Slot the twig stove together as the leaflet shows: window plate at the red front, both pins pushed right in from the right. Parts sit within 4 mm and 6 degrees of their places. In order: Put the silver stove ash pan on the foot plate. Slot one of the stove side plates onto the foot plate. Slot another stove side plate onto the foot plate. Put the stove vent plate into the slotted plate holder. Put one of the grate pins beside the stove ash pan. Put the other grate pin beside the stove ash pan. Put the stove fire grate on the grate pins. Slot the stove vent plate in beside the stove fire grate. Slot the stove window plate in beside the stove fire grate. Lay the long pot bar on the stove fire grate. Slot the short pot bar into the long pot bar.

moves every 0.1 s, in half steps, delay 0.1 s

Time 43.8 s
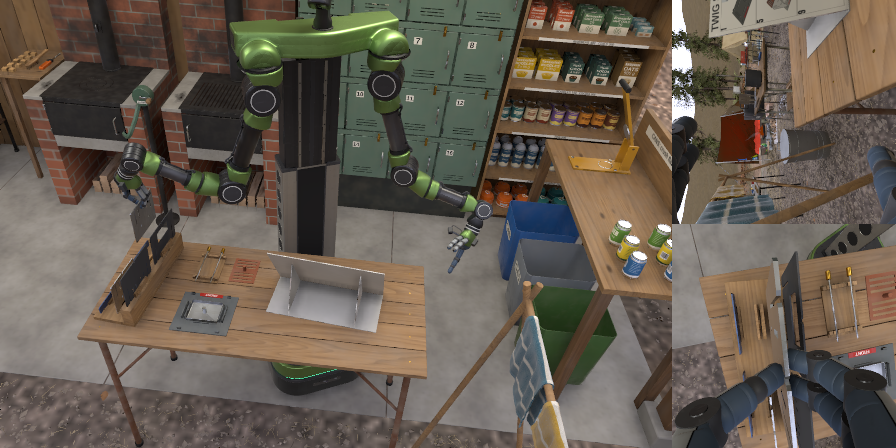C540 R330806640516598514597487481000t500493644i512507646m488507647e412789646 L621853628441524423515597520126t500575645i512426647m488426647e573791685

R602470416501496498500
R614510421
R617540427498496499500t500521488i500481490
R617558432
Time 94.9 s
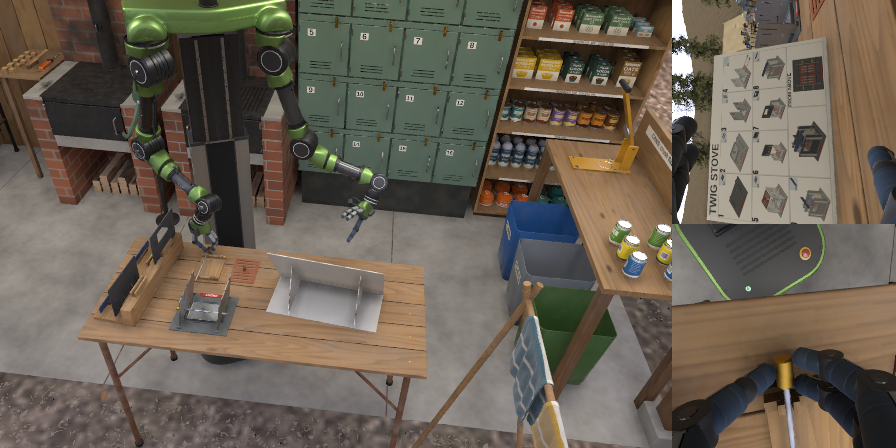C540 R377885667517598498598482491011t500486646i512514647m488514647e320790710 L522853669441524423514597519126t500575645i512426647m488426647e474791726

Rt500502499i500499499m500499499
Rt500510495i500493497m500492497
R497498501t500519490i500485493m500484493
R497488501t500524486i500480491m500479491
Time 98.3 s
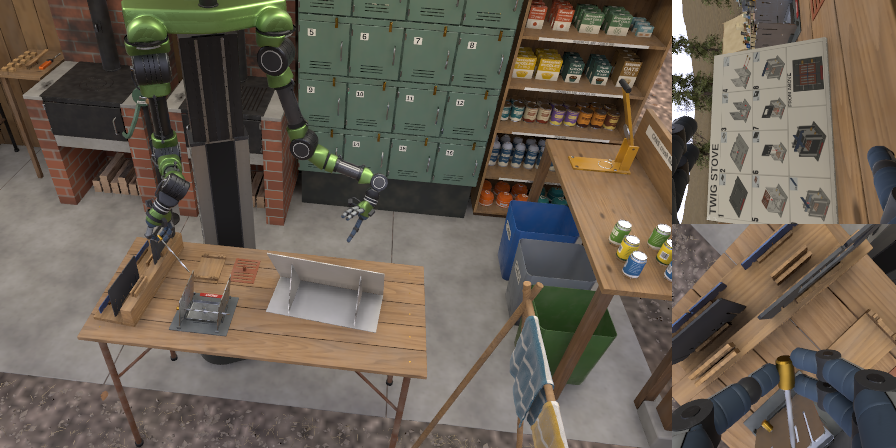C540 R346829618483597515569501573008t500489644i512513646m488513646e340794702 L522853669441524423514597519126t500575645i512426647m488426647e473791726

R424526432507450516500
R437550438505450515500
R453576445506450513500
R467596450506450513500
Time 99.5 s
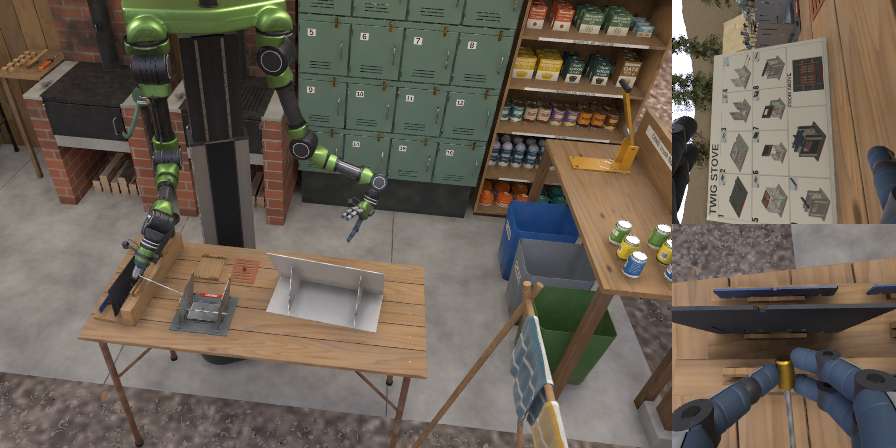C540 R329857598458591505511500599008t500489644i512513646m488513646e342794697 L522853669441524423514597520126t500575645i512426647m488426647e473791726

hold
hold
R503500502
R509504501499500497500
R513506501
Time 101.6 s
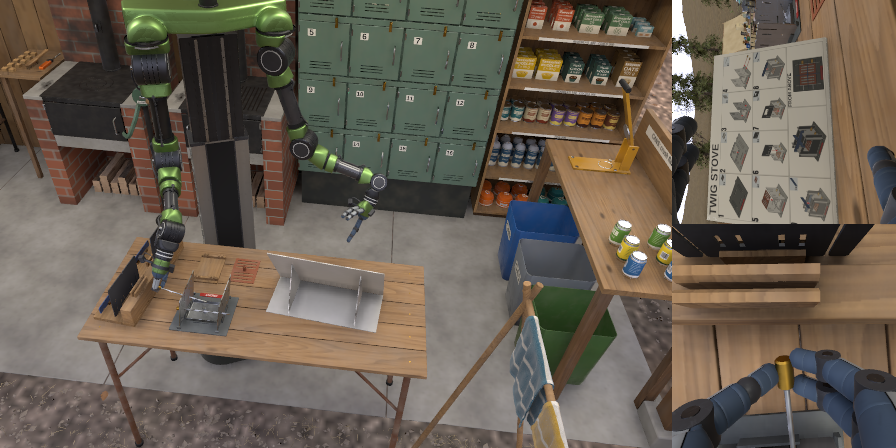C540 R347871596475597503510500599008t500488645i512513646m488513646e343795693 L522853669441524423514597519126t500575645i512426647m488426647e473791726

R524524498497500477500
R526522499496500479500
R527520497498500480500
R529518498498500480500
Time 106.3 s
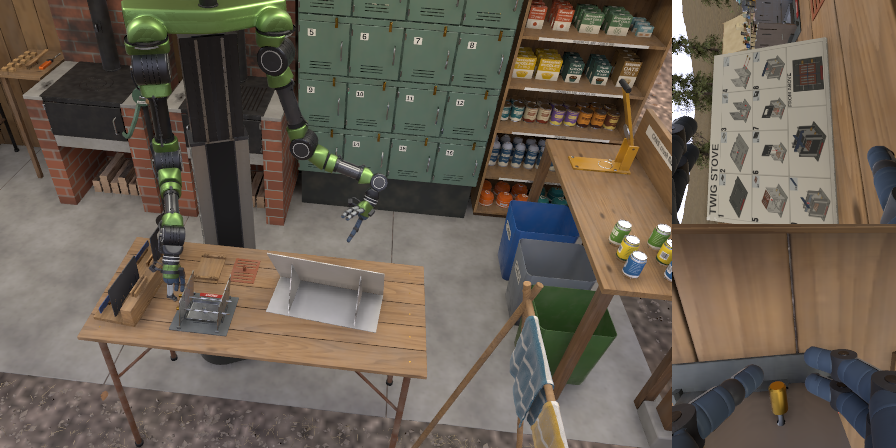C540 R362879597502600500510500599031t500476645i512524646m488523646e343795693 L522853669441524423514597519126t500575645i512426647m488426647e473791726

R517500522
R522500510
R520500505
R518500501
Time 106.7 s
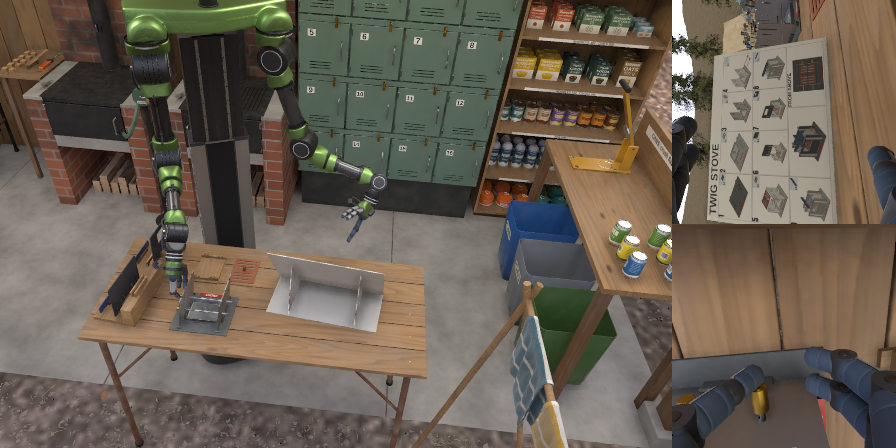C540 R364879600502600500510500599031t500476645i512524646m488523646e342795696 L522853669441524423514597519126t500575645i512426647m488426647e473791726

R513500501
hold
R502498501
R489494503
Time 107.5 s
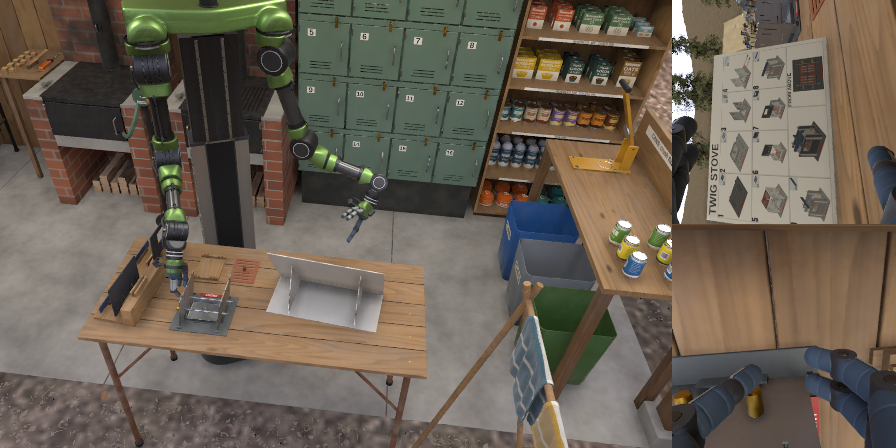C540 R364877603501600501508499600032t500474646i512524647m488523646e342794698 L522853669441524423514597520126t500575645i512426647m488426647e473791726

R522482629503460502500t500501500
R545486633506458501500
R567486627506456501500
R591484609506456501500
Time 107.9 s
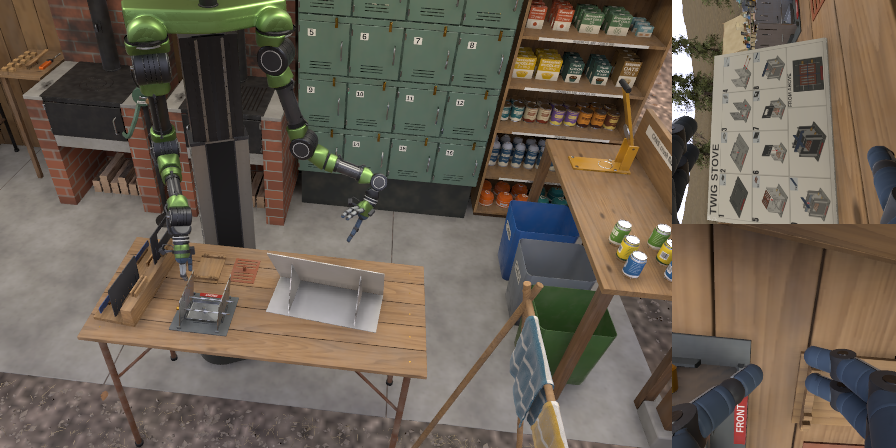C540 R368874622500600503487497599032t500475646i512524647m488524646e336793713 L521853670441524423514597519126t500575645i512426647m488426647e473791726

R609484594506458501500
R624486573506460501500
R635490558506462501500
R642496542506462501500
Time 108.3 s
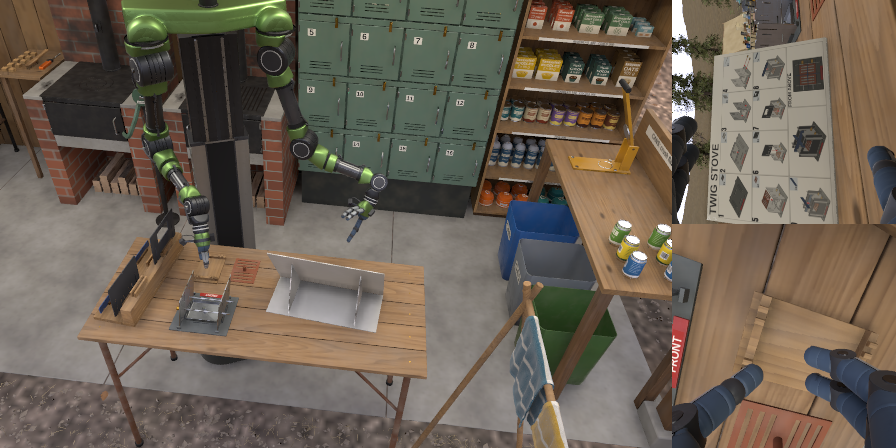C540 R384872636497600505465494594032t500475646i512524647m488524646e328791715 L522853669441524423514597519126t500575645i512426647m488426647e474791726

R647504533506462501500
R645518525506462501500
R638528518506462501500
R609534513504470500500
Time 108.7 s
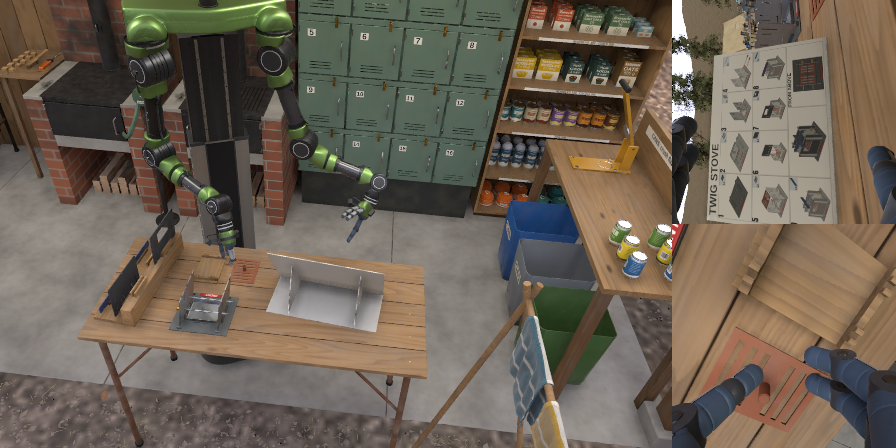C540 R409874641494600507445490583032t500475646i512524647m488524646e335794700 L522853669441524423514597520126t500575645i512426647m488426647e473791726

R575534507503478499500
R542524504
hold
R503504502501498498500
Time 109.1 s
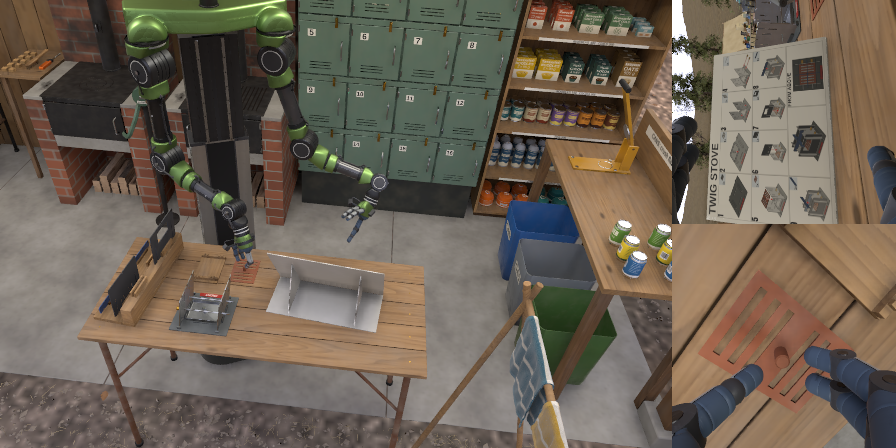C540 R418878642492599508438489577032t500475646i512524647m488524646e341795696 L522853669441524423514597520126t500575645i512426647m488426647e473791726

hold
hold
hold
hold
hold
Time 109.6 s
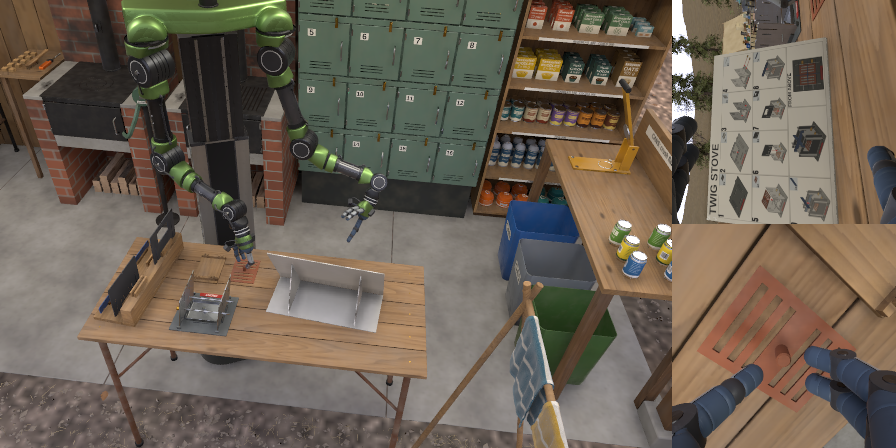C540 R419879642493599508437489577032t500475646i512524647m488524646e342795695 L522853669441524423514597519126t500575645i512426647m488426647e473791726

R500508500t500506499i500494499m500496500
R500520500
R498532499t500506500i500495500m500496501
R498538499t500505500i500496500m500496500
R498536499t500504500i500496500m500495500
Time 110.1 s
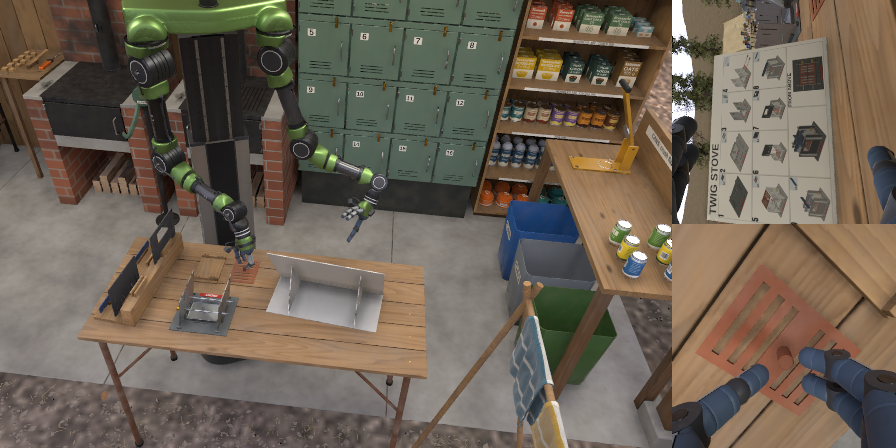C540 R419882642493599508437489577022t500481645i512519646m488520647e344795694 L522853669441524423514597519126t500575645i512426647m488426647e473791726

R498530499t500505500i500495500m500494500
R497520501499500497500t500505500i500495500m500495500
Rt500505500i500496500m500495500
Rt500505500i500495500m500494500
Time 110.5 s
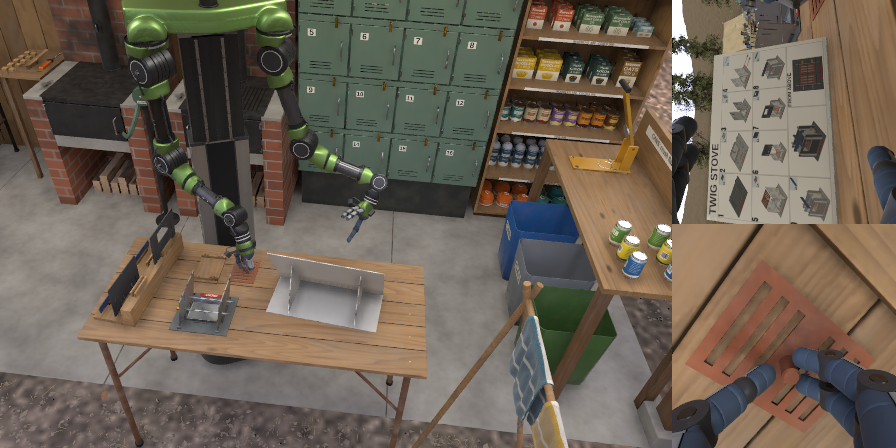C540 R419886641493599508437489577012t500486645i512515646m488515647e345794693 L522853669441524423514597520126t500575645i512426647m488426647e473791726

Rt500505500i500500501m500495500
Rt500505500i500501500m500497500
Rt500503499i500497499m500498499
Rt500506496i500493497m500494497
Rt500507496i500492497m500493497
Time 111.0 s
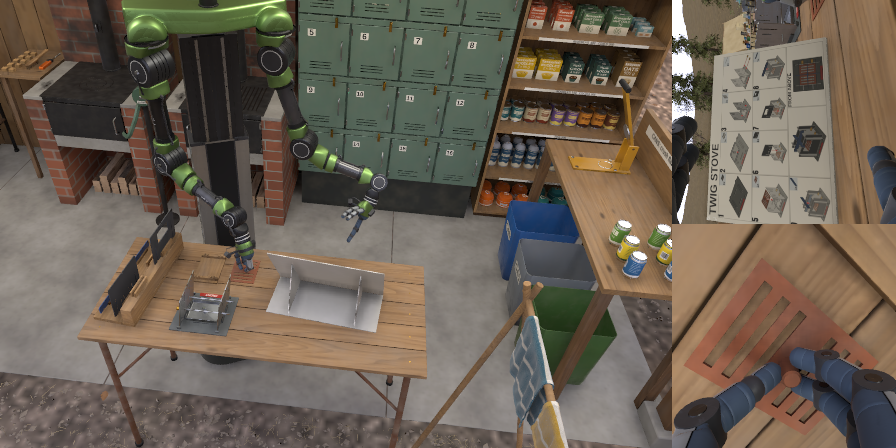C540 R419887641494599508437490577005t500490646i512513647m488511647e345794694 L522853669441524423514597519126t500575645i512426647m488426647e473791726

Rt500508496i500492497m500492497
R499496502
R499486502
R499474502t500509497
R500464500
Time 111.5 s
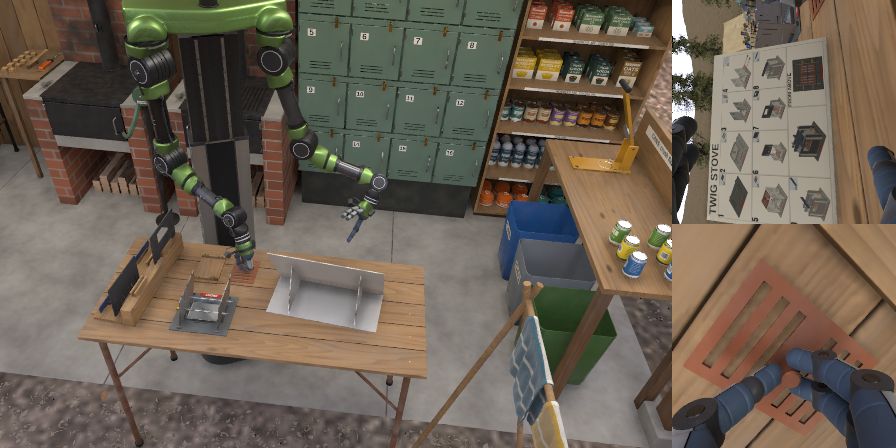C540 R419886642494599508437490577003t500491645i512511646m488510647e344795694 L522853669441524423514597519126t500575645i512426647m488426647e473791726

R498462499t500509496
R497470501t500510496i500492497m500492497
Rt500511495i500491497
Rm500491496
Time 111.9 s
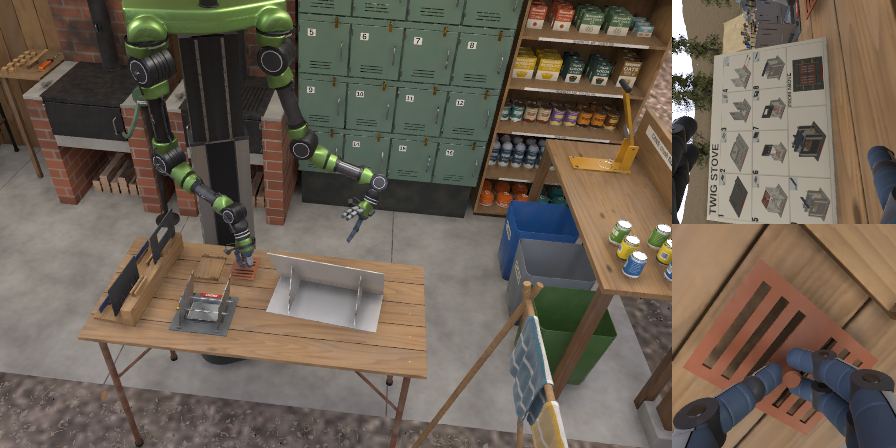C540 R419881641494600508437490577002t500491645i512511646m488510647e343795695 L522853669441524423514597519126t500575645i512426647m488426647e473791726

Ri500490496
hold
hold
R496486500500506500500
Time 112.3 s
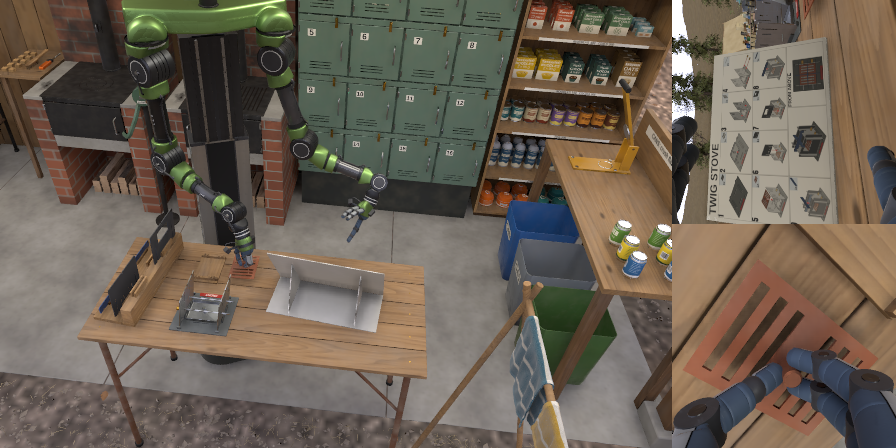C540 R419881642494599508437490577001t500492645i512511646m488509646e343795695 L522853669441524423514597519126t500575645i512426647m488426647e473791726

R493472496500512500500
R483454490500524500500
R473438482500534500500
R462426473500542500500
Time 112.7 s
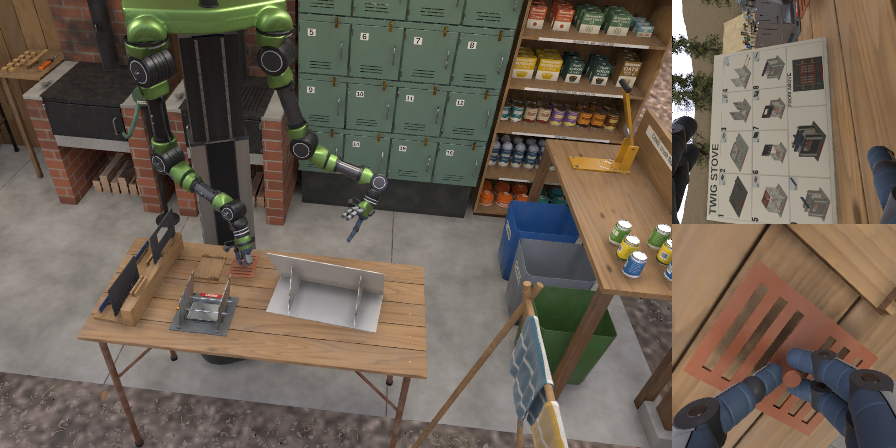C540 R418877641495599509443490581001t500491645i512511646m488509646e341794696 L522853669441524423514597519126t500575645i512426647m488426647e473791726

R455418466500548500500
R447416455500550500500
R447414448499550502500
R445418440501550503500
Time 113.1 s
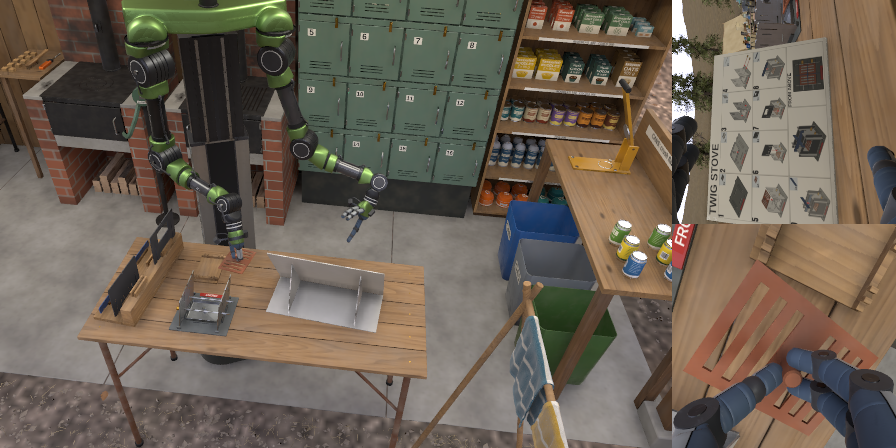C540 R412866636497599510462490592001t500492645i512511646m488509646e339794698 L522853669441524423514597519126t500575645i512426647m488426647e473791726

R446422434501550503500
R449428426500552500500m500493497
R454434420500552500500
R459442416500552500500
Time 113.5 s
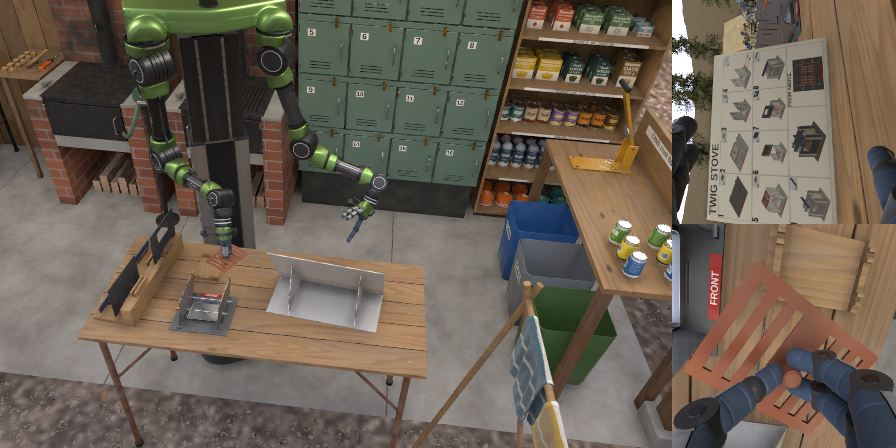C540 R404854626499599511488489599001t500492645i512511646m488509646e340794697 L522853669441524423514597519126t500575645i512426647m488426647e473791726

R463448413499550502500
R467456411499550502500
R470462408499550502500
R475470409500552500500
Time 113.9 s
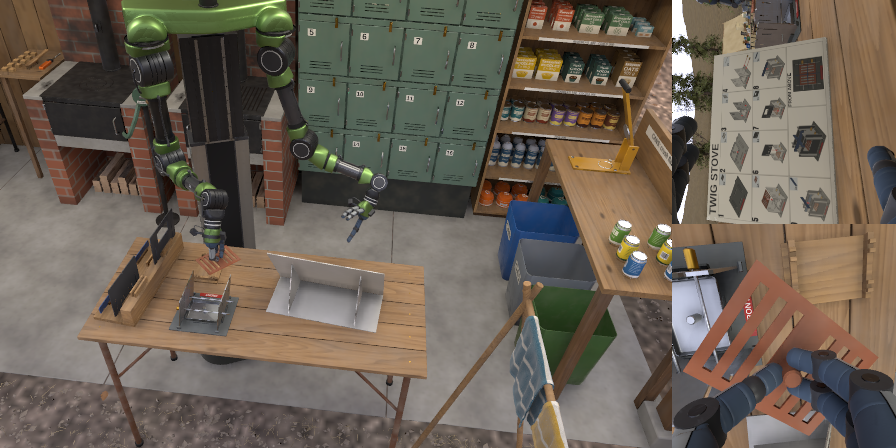C540 R399846613502599511515489598001t500492645i512511646m488509646e346794691 L522853669441524423514597519126t500575645i512426647m488426647e473791726

R479476409500552500500
R482482413500550500500
R484488416499550502500
R487496423499550502500
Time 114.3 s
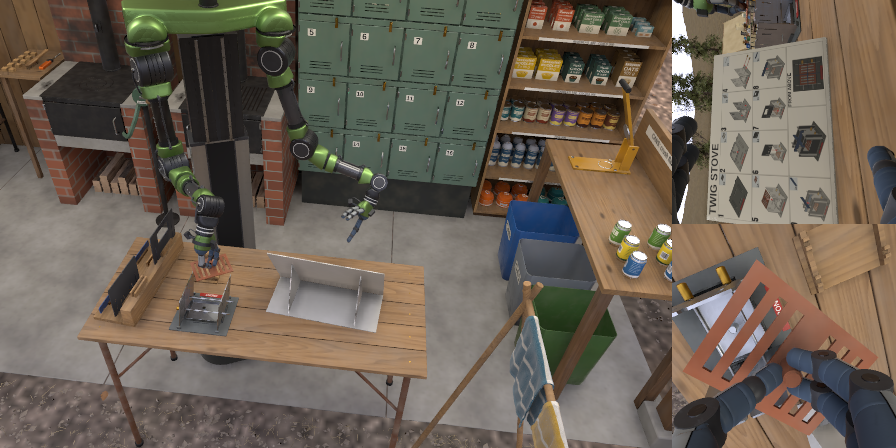C540 R396843599505599510541489591001t500492645i512511646m488509646e352793681 L522853669441524423514597520126t500575645i512426647m488426647e473791726

R488502433499550502500
R490508446500550500500
R492512458500548500500
R493514473500540500500
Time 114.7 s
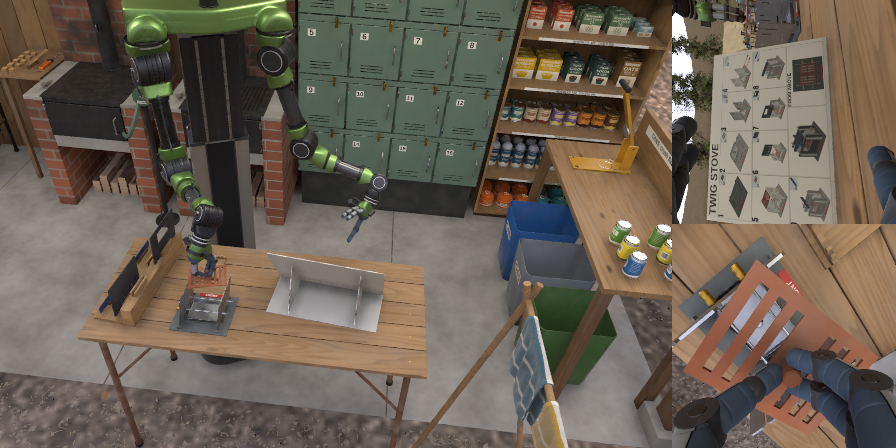C540 R394843587507599508563489577001t500492645i512511646m488509646e357790671 L522853669441524423514597520126t500575645i512426647m488426647e473791726

R496512484500528500500
R497506494500516500500
R497502498
hold
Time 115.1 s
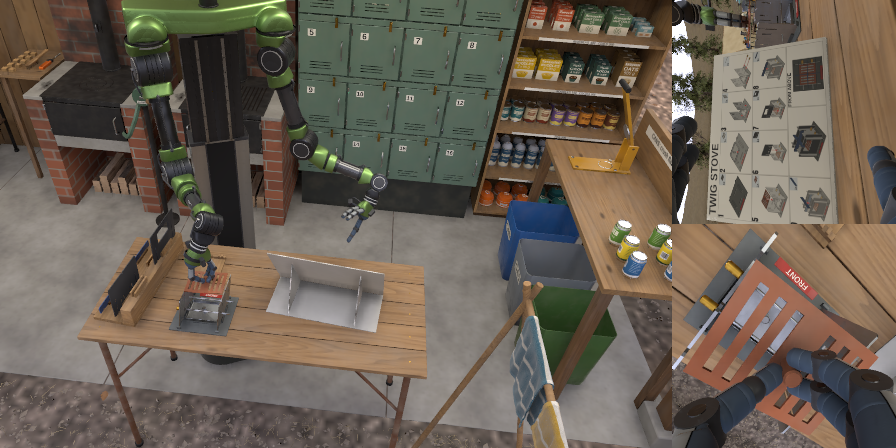C540 R394845584508599507577489563001t500492645i512511646m488509646e359788666 L522853669441524423514597520126t500575645i512426647m488426647e473791726

hold
hold
R496506500500504500500
R494516499501508498500
R492526498501510498500
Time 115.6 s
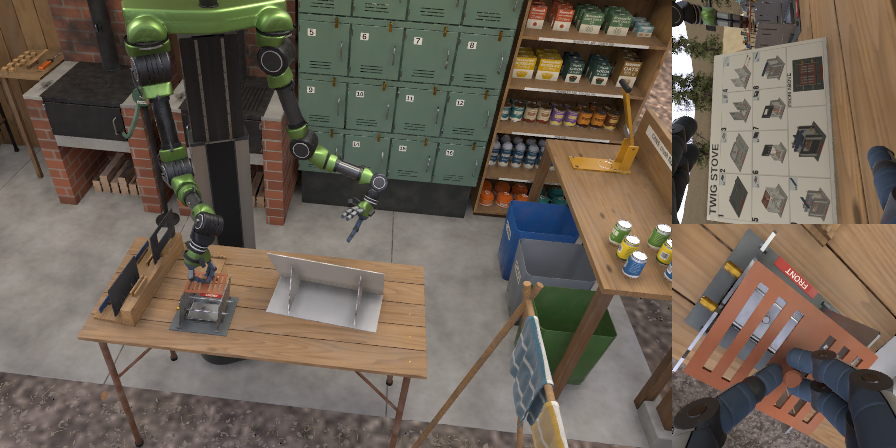C540 R394846583508599507577489563001t500492645i512511646m488509646e359788666 L522853669441524423514597519126t500575645i512426647m488426647e473791726

R491534499501508498500
R490542501501506498500i500489495m500494498
R490550501
R487560502
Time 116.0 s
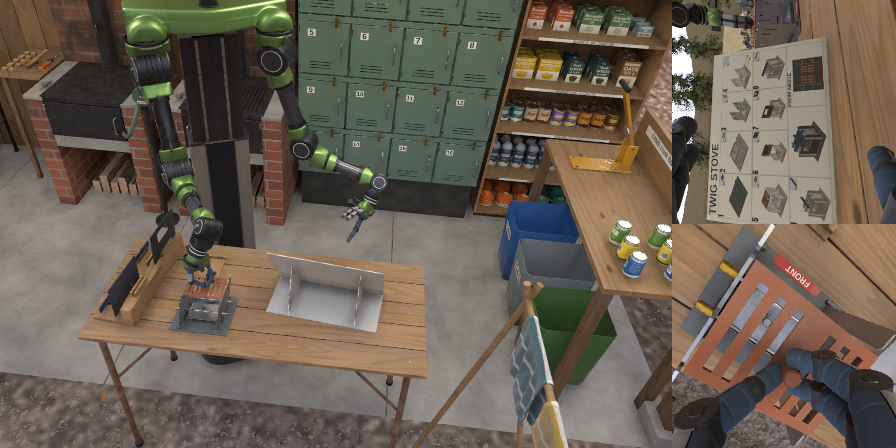C540 R393851583509599508580488559001t500492645i512511646m488509646e359788665 L522853669441524423514597520126t500575645i512426647m488426647e473791726

R487568502i500491497m500492497
R485574503
R485576503
R486572504
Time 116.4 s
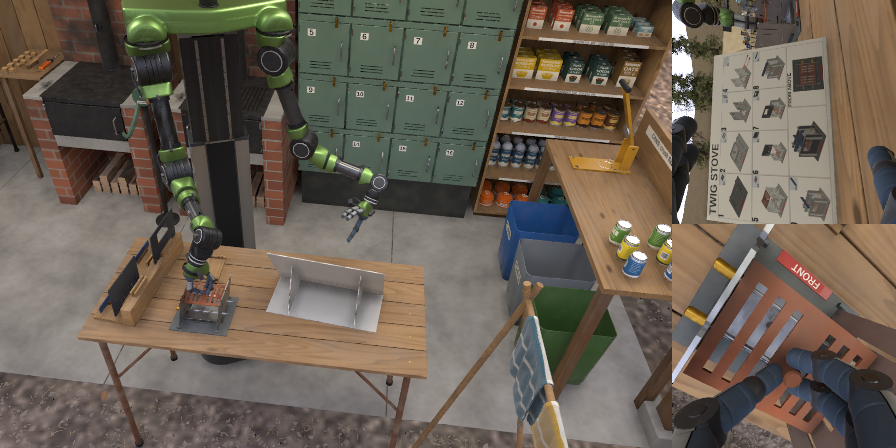C540 R391862583510599508580488558001t500492645i512511647m488509646e360788664 L522853669441524423514597520126t500575645i512426647m488426647e473791726

R488562505
R491548504
R492532502
R495518501
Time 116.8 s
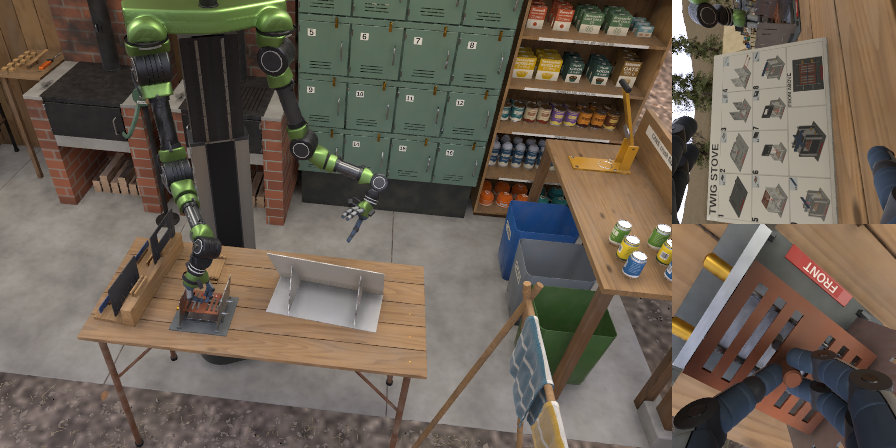C540 R389872583509599508580488558001t500491645i512511647m488509646e360787662 L522853669441524423514597520126t500575645i512426647m488426647e473791726

hold
hold
hold
hold
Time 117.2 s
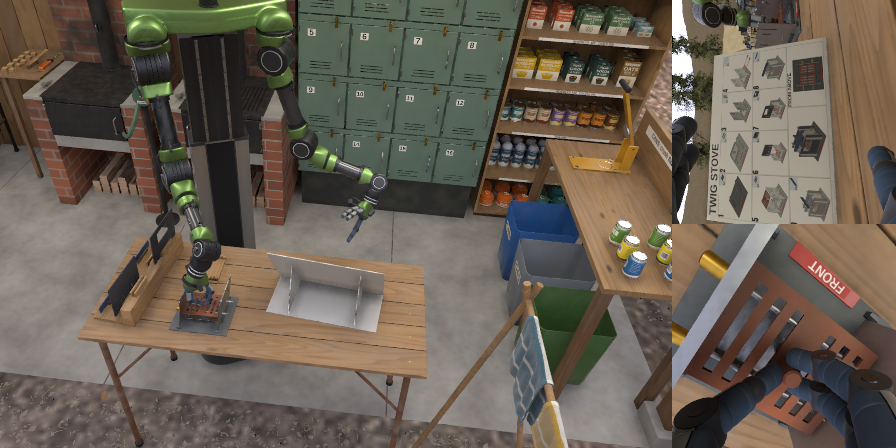C540 R389874583510599508580488558001t500492645i512511647m488509646e360787661 L522853669441524423514597519126t500575645i512426647m488426647e473791726

Rt500505497i500495498m500496498
Rt500499500i500499500m500499500
Rt500498500i500502500m500502500
Rt500498500i500503500m500503500
Rt500497500i500505500m500505500
Rt500492500i500508500m500509500
Rt500491500i500510499m500512500
Rt500492500i500507500m500508500
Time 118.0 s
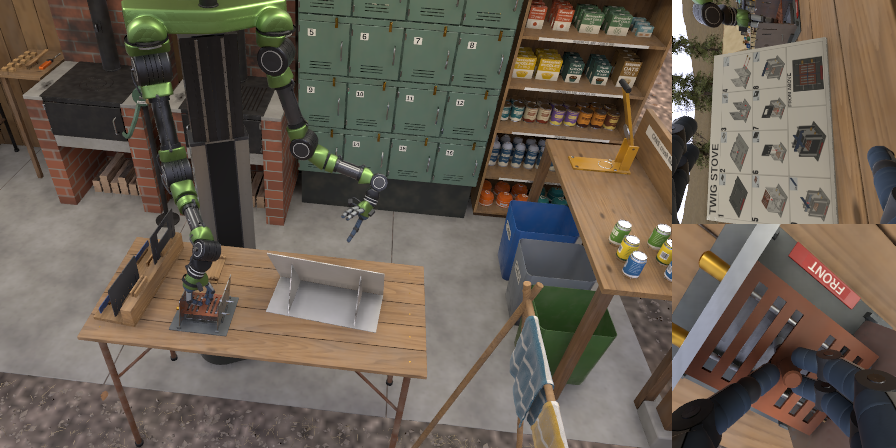C540 R389874583510599508580488558011t500487645i512515647m488513646e360787661 L522853669441524423514597519126t500575645i512426647m488426647e473791726

Ri500502500m500504500
hold
Rm500499500
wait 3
R499492502
R502476501
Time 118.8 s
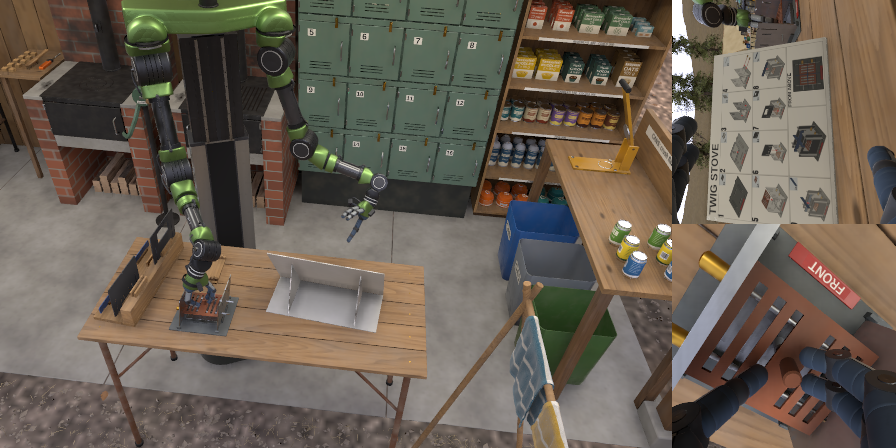C540 R389874583510599508580488558024t500479645i512520646m488520646e360787662 L522853669441524423514597519126t500575645i512426647m488426647e473791726

R504452500
R507422500
R509400501
R509384501
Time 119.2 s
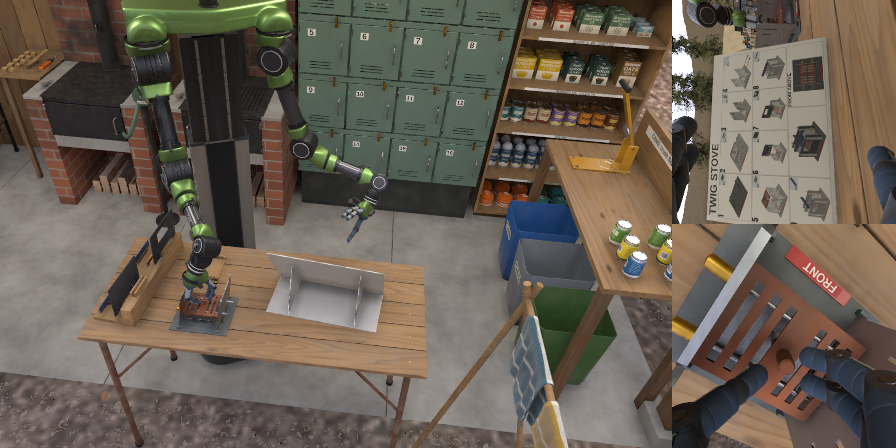C540 R390867583510599507580488558024t500479645i512520646m488520646e359788664 L522853669441524423514597519126t500575645i512426647m488426647e473791726

R489388503500506500500
R454398503501520498500
R413420507501532498500
R380444511501540498500
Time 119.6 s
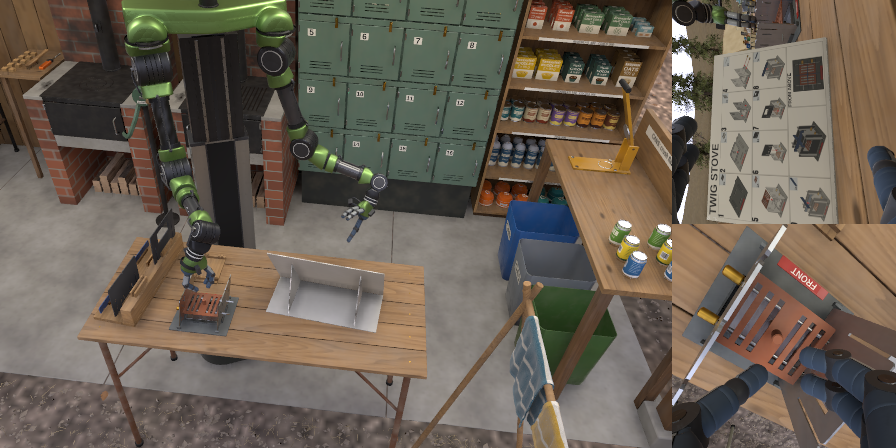C540 R388850583510599507583488554024t500479645i512520646m488520646e357789667 L522853669441524423514597519126t500575645i512426647m488426647e473791726

R363464517501542498500
R354478523500542500500
R352488527500540500500
R352494531502540501500
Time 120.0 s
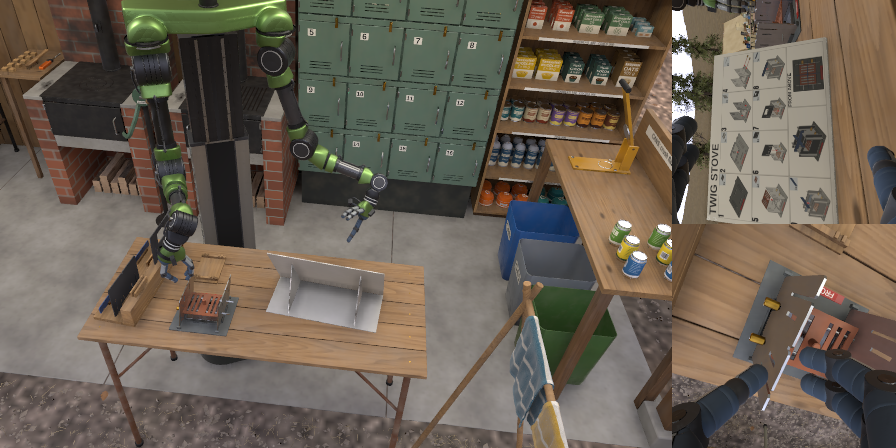C540 R370844585512599505592487537024t500479645i512520646m488520646e351791671 L522853669441524423514597519126t500575645i512426647m488426647e473791726

R354498535502538501500
R353500537500538500500
R355502538500538500500
R353504537500540500500
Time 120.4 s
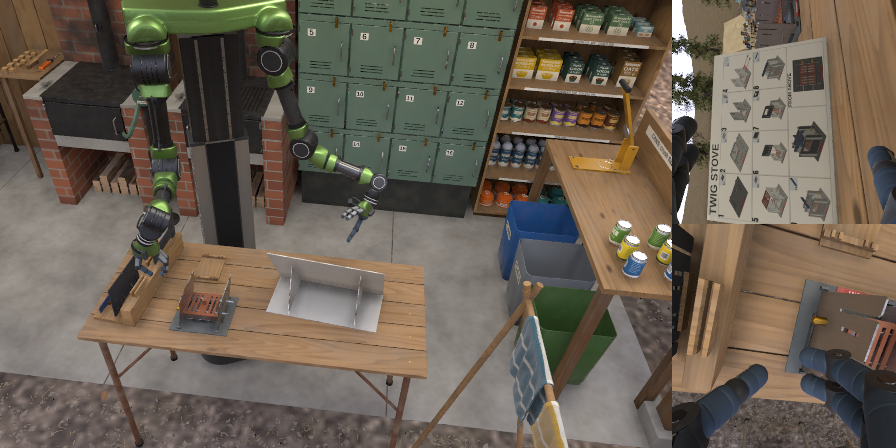C540 R348844590513599502598486517024t500479645i512520646m488520646e345793677 L522853669441524423514597519126t500575645i512426647m488426647e473791726

R357508534500542500500
R363514531500542500500
R385522525500540500500
R415528518502532501500
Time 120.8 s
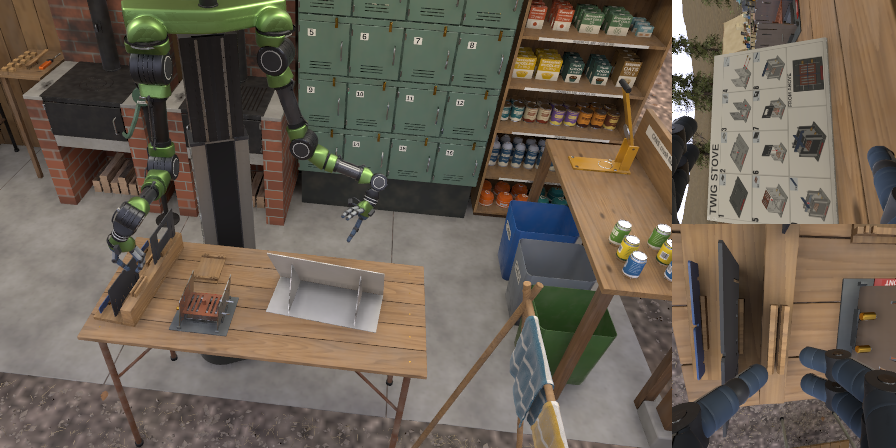C540 R323845595515599499599485493024t500479645i512520646m488520646e341793680 L521853669441524423514597519126t500575645i512426647m488426647e473791726

R448524509501522503500
R474516505
hold
R496502502500502500500
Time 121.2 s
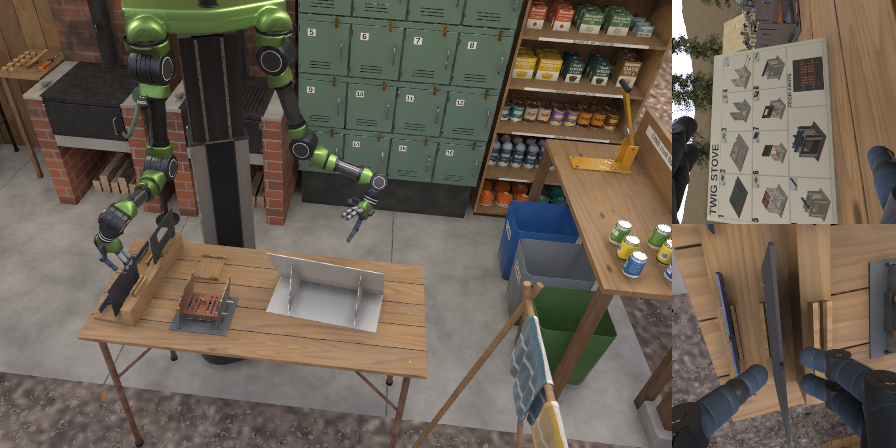C540 R315849597514599498597486481024t500479645i512520646m488520646e340793680 L521853669441524423515597520126t500575645i512426647m488426647e473791726

hold
R499500502
hold
R499504502t500504500i500495500m500496500
R500512500
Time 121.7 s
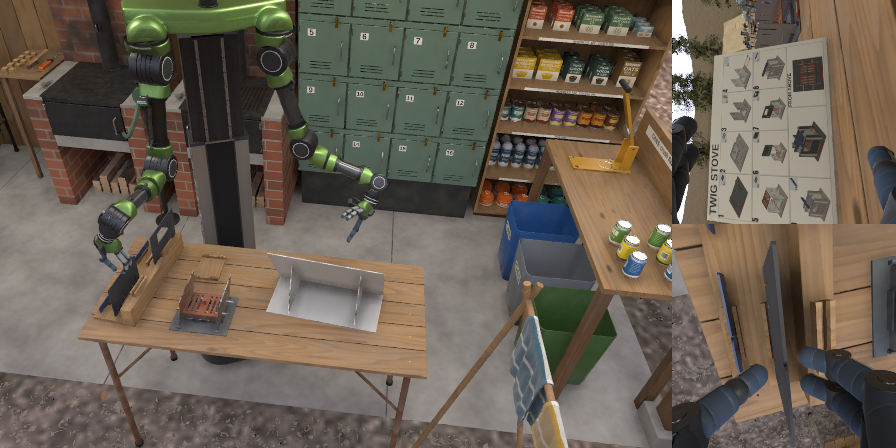C540 R315849597514599498597486480024t500479645i512520646m488520646e340793680 L521853669441524423515597519126t500575645i512426647m488426647e473791726

R500522500t500504500i500495500m500496500
R500532500t500504500i500495500m500496500
R500536500t500504500i500495500m500496500
R500534500t500504500i500495500m500496500
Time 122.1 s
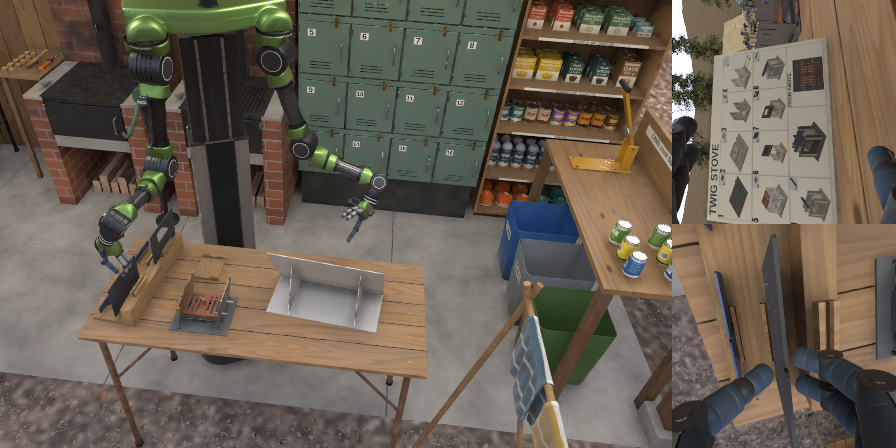C540 R315852597514599498597486481014t500484645i512514647m488515646e340793679 L521853669441524423514597520126t500575645i512426647m488426647e473791726

R499524502t500504500i500495500m500496500
R499514502t500504500i500495500m500496500
Rt500504500i500495500m500496500
Rt500504500i500495500m500496500
